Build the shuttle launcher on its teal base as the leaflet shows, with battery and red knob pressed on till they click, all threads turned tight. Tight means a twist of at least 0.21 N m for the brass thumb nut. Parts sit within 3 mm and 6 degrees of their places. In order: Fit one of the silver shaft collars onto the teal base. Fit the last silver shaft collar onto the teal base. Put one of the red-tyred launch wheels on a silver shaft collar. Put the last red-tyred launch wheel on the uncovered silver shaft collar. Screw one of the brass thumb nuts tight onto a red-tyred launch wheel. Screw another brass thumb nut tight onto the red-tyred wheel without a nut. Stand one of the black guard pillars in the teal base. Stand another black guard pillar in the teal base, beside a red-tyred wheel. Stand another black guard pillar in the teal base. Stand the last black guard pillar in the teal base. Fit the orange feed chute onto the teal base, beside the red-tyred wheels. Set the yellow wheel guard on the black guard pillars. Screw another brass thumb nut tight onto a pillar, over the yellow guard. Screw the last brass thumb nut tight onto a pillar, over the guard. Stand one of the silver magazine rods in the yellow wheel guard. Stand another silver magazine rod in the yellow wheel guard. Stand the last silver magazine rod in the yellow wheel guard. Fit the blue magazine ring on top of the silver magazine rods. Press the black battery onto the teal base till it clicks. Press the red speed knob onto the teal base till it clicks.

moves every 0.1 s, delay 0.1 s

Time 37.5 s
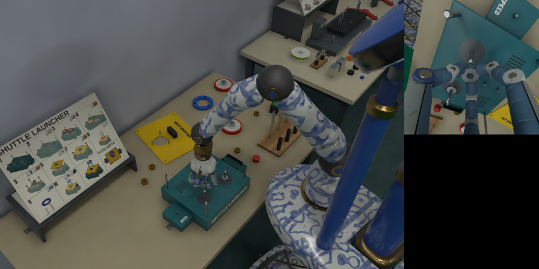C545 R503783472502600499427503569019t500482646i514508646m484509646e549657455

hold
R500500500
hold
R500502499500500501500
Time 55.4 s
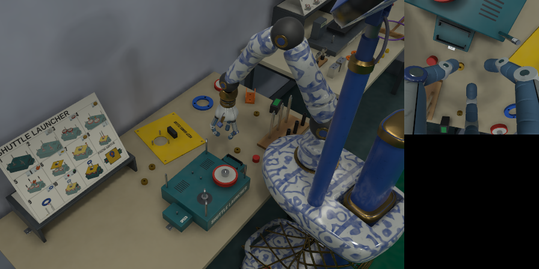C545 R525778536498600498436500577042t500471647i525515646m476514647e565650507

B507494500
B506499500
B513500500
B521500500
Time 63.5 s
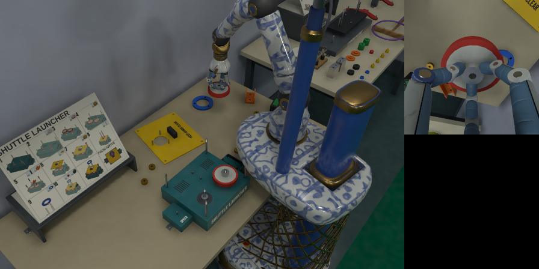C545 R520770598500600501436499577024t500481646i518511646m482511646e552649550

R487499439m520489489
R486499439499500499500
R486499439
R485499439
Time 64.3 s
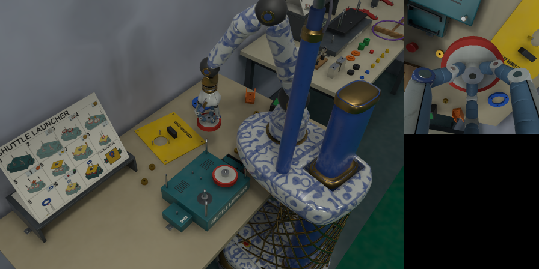C545 R508770543500600501435499576024t500481646i518511646m482511646e554643526

R489502438i480492489
R492503438
R495504437499499500500
R498505437
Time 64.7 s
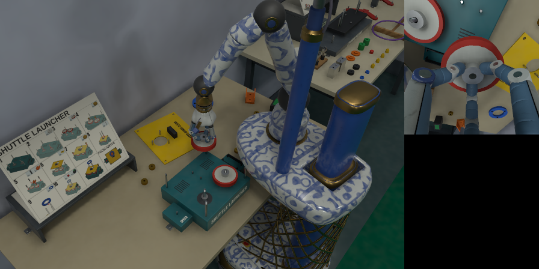C545 R503771516500600500435500576024t500481646i517511646m482511647e552643517

R500506438
R502507441
R503507444
R502506454
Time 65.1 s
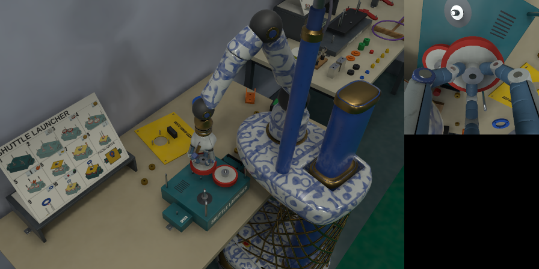C545 R503774489500600500434500576024t500481646i517511646m482511647e548646507

R501506465
R500508479e495507485
R500509490
R501506497m521490488
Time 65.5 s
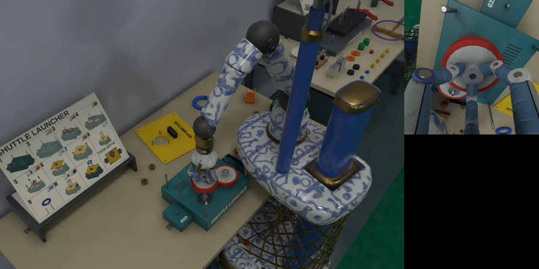C545 R503777473500600500434500576024t500481646i517511646m482511647e545649498

hold
hold
hold
hold
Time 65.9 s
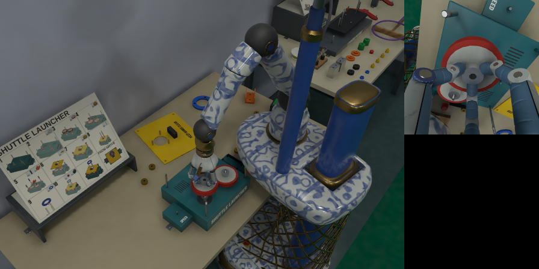C545 R504779472500600499434500575024t500482646i517512646m482511647e544650497

R500501498
R500502497501500500500
R500503497
R500503497501500500500
R500503498
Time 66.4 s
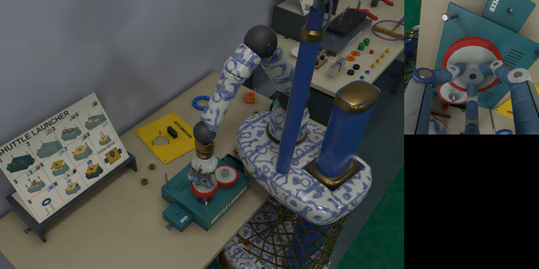C545 R504780471500600500434500575024t500482646i517512646m482512647e544651495

R500504499
R500505500
R500504500
R500504500
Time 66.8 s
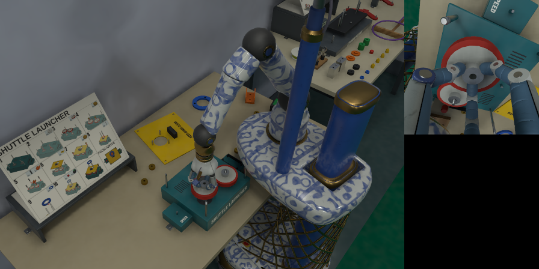C545 R503782470500600501434499575024t500482646i517512646m482512647e542652494

R500504500
R500504500
R500504500
R500505500
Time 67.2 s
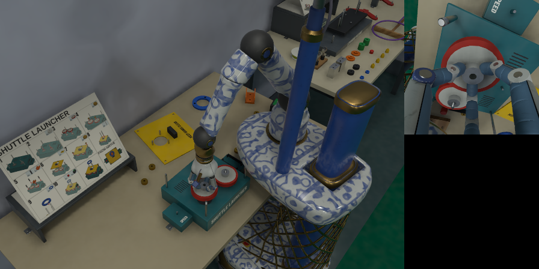C545 R503784470500600501434499575024t500482646i517512646m482512647e541654493

R500505501
R500504501
R500504500
R500504500t499513494i480492490m522490488
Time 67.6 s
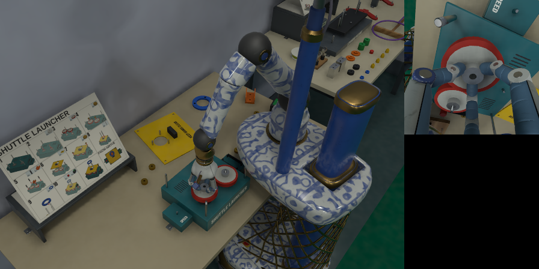C545 R503787470500600501434499575024t500482646i517512646m482511646e540655492

R500505500
R500505500
R500504500
R500504500
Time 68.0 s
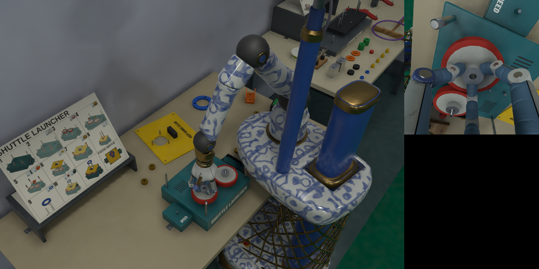C545 R504789470500600501434499575024t500482646i517512646m482512647e538656491

R500505500
R499505500
R499504500
R500504500
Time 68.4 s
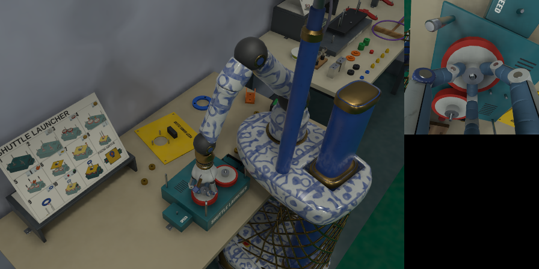C545 R503792470500600501434499575024t500482646i517512646m482512647e537658490

R500505500
R499504500
R499503500
R500499500
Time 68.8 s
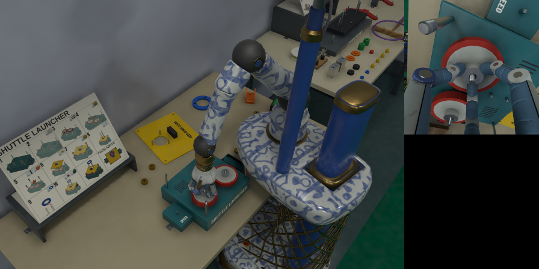C545 R503794470500600501434499575024t500482646i517512646m482512647e535659489

hold
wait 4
Rt499512494i482493491m520491489
R499499500t500505498i492497497m510496496
R499498500t500499500i500500501m500500501
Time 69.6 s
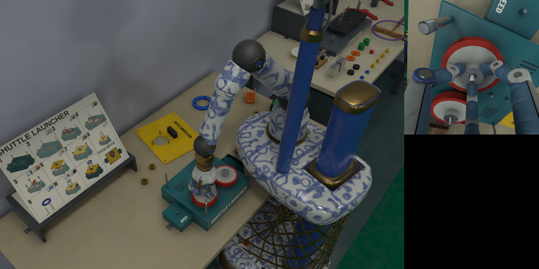C545 R503794470500600501434499575025t500481646i517512646m481512647e535659489

R499497501t500499500i501501500m499500500
R498491502501498499500t500499500i501501500m499501500
R496484503501494499500t500499499i502501499m499501499
R490477506500487500500t500497499i504502499m497502499
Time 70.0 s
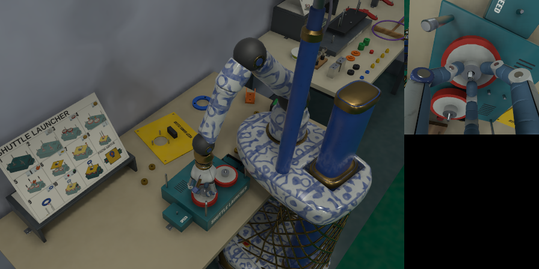C545 R503791471501600502432499574028t500479646i518513646m480512647e536658490

R482471510499480500500t500489500i509504500m492504499
R476472513499475499500t500488501i509504501m492504500
R470475516500472499500i507503501
R465484519500472500500
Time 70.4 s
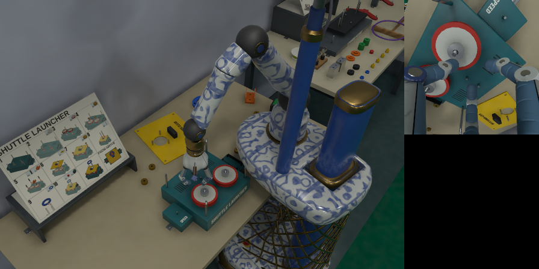C545 R494779476500600501412500548046t500469646i527516646m473516646e538653499

R463493521500473500500
R461498521500473500500t500499500i501500500
R462500521500474500500
R467500519500477500500
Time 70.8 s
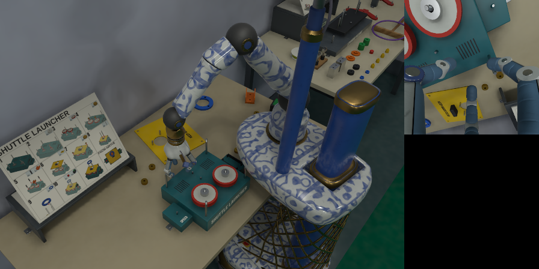C545 R475776486500600502400500502051t500466646i529517647m471517647e529658510

R473500515499482500500
R478500512499486501500
R481501511500487501500m499500500
R480504511500484501500
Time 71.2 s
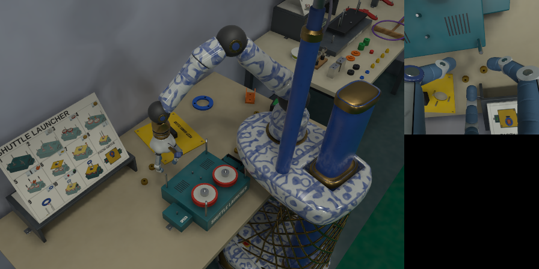C545 R465776492500600501402500480051t500466646i529517647m471517647e524661514

R475509513500480501500
R473518515500476500500
R474527515499473500500
R476535514499472501500
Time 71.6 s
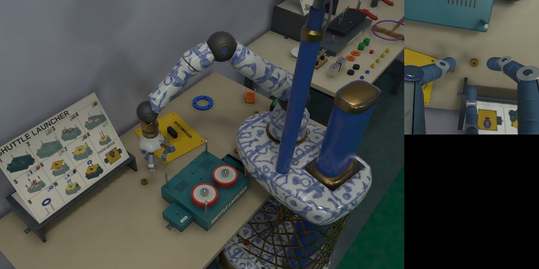C545 R454782498500600501414501449052t500466646i529517647m471517647e517669519

R479538512500473501500
R481538510500474501500
R482536509500476501500
R486531508499480501500
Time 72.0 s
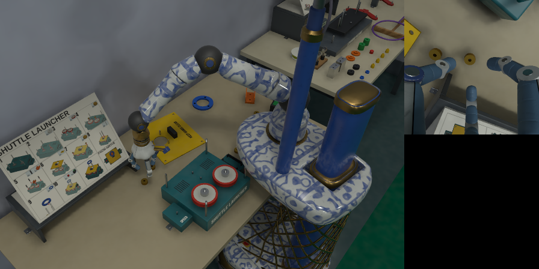C545 R445799503500600501442501419052t500466646i529517647m470517647e507685525

R490525505499485501500
R494519503500492501500
R498513501500497501500
R500506500500499501500
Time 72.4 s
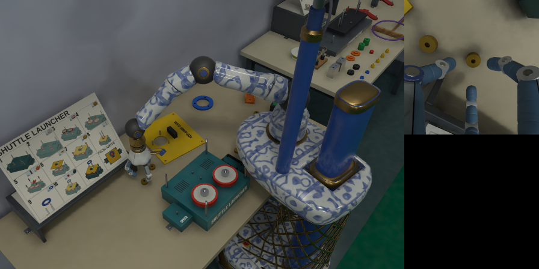C545 R441809505500600500458500409052t500466646i529517647m470517647e503697527

hold
R500500500
hold
R500501500t500502500i498498500m503499500
R500505499t500505500i496497500m505498500
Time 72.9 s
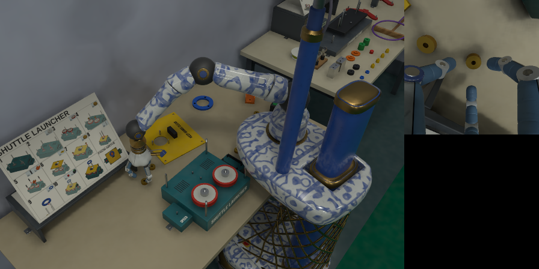C545 R441810505499600500459500409052t500466646i529517647m470517647e502698527

R500510498
R500515498t500505500i496498500m504497500
R501517499t500505500i495498500m504497500
R500514499t500505500i496498500m504497500
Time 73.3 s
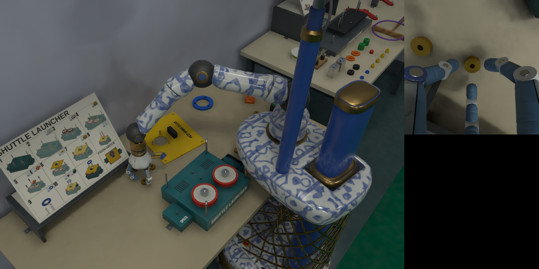C545 R441814505500600500459500409042t500471646i525514647m475515647e502702526

R500509500t500505500i496498500m505498500
Rt500505500i496497500m505498500
Rt500505500i496497500m505497500
Rt500505500i496497500m504497500
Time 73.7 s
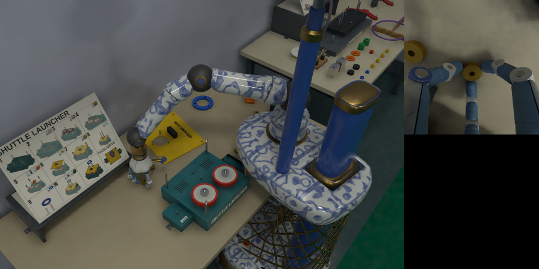C545 R441819505500600500459500409030t500477646i520512647m480512647e501705525

Rt500505500i499500500m505497500
Rt500499500m502499500
Rt500504498i494497497m505497497
Rt500507497i489493495m509494495
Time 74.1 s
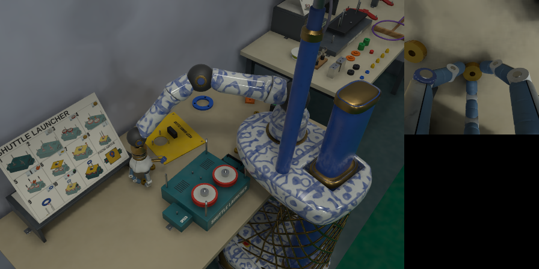C545 R441818505499600500459500409025t500480647i519511647m483510648e501705525

hold
Rt500507497m508495496
Ri491495496
hold
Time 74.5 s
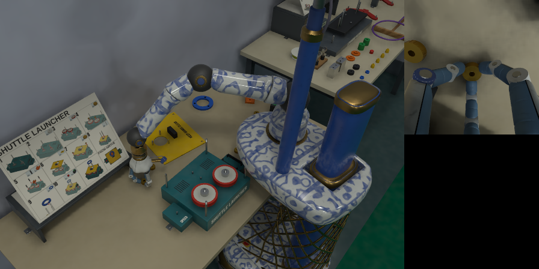C545 R441819505499600500459500409023t500481647i518510646m484509646e501705525

hold
R501492499500497500500
R502482499500493500500
R504474498500485500500
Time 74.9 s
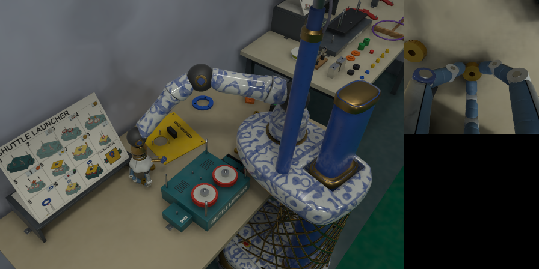C545 R441817504499600500460500408023t500481646i518510646m484509646e501704526

R506469497500477500500
R508465496500472499500
R510462495500469499500t500508496i490493495m510494495
R510462495500469500500t500510496i489493495m511494494
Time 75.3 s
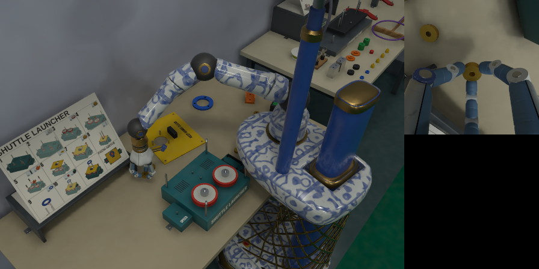C545 R444802503499600500497500400023t500481646i518510646m484509646e506690530

R510462495500468500500i488492494m512493494
R511464495500468499500
R512465493500467499500
R516472491499468500500m511493494
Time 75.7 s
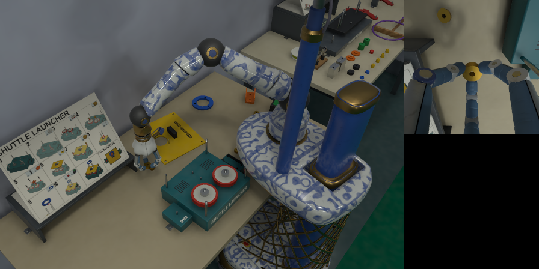C545 R448788501499600500540501408022t500481646i518510646m485509646e510682533

R519479490500469500500
R520487490500474499500
R519494490500479499500
R517498492500484499500
